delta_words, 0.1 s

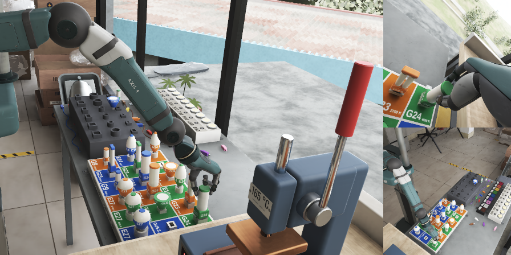R 99 649 949, 1 100 0, 98 -1 19, 14, tips 15 27 124, 17 67 125, 7 45 63. Base. Camera 787, 4 42 90, 100 -10 0

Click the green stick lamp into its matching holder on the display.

R left 1 down 7 tipaway 0 close 14t502524493i502477492m500500500 B500500500
